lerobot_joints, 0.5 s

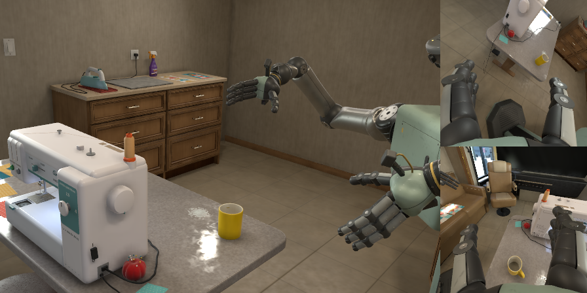R joints 43 72 -3 115 -58 28 168, 538 -246 444, 50 82 -26, 86 -48 13, 126, tips 0 -75 145, 23 74 147, 0 74 147, -23 74 147. L joints -6 75 64 144 -83 25 -130, 403 294 366, 64 -49 -60, -31 -87 39, 126, tips 0 76 145, 23 -74 147, 0 -74 147, -23 -74 147. Torso joints 657. Camera 723 1012 719, -7 -95 -32, -100 6 5
{"right_j1.pos": 42.9, "right_j2.pos": 71.6, "right_j3.pos": -2.7, "right_j4.pos": 114.8, "right_j5.pos": -58.4, "right_j6.pos": 27.6, "right_j7.pos": 168.2, "right_grip.pos": 100, "right_thumb_x.pos": 0.0, "right_thumb_y.pos": -75.3, "right_thumb_z.pos": 145.1, "right_index_x.pos": 23.0, "right_index_y.pos": 73.6, "right_index_z.pos": 146.7, "right_middle_x.pos": 0.0, "right_middle_y.pos": 73.6, "right_middle_z.pos": 146.7, "right_ring_x.pos": -23.0, "right_ring_y.pos": 73.6, "right_ring_z.pos": 146.7, "left_j1.pos": -6.0, "left_j2.pos": 74.8, "left_j3.pos": 64.3, "left_j4.pos": 143.7, "left_j5.pos": -82.9, "left_j6.pos": 24.6, "left_j7.pos": -130.4, "left_grip.pos": 100, "left_thumb_x.pos": 0.0, "left_thumb_y.pos": 75.6, "left_thumb_z.pos": 144.9, "left_index_x.pos": 23.0, "left_index_y.pos": -74.0, "left_index_z.pos": 146.6, "left_middle_x.pos": 0.0, "left_middle_y.pos": -74.0, "left_middle_z.pos": 146.5, "left_ring_x.pos": -23.0, "left_ring_y.pos": -74.0, "left_ring_z.pos": 146.5, "t1.pos": 656.7}

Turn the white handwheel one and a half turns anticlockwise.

{"right_j1.pos": 43.2, "right_j2.pos": 71.6, "right_j3.pos": -2.8, "right_j4.pos": 114.8, "right_j5.pos": -58.5, "right_j6.pos": 27.6, "right_j7.pos": 168.2, "right_grip.pos": 100, "right_thumb_x.pos": 0.0, "right_thumb_y.pos": -75.3, "right_thumb_z.pos": 145.1, "right_index_x.pos": 23.0, "right_index_y.pos": 73.6, "right_index_z.pos": 146.8, "right_middle_x.pos": 0.0, "right_middle_y.pos": 73.6, "right_middle_z.pos": 146.8, "right_ring_x.pos": -23.0, "right_ring_y.pos": 73.6, "right_ring_z.pos": 146.8, "left_j1.pos": -15.3, "left_j2.pos": 66.8, "left_j3.pos": 37.0, "left_j4.pos": 129.2, "left_j5.pos": -45.2, "left_j6.pos": 22.0, "left_j7.pos": -142.3, "left_grip.pos": 79, "left_thumb_x.pos": 0.0, "left_thumb_y.pos": 59.5, "left_thumb_z.pos": 145.3, "left_index_x.pos": 23.0, "left_index_y.pos": -58.6, "left_index_z.pos": 146.9, "left_middle_x.pos": 0.0, "left_middle_y.pos": -58.6, "left_middle_z.pos": 146.9, "left_ring_x.pos": -23.0, "left_ring_y.pos": -58.6, "left_ring_z.pos": 146.9, "t1.pos": 655.0}
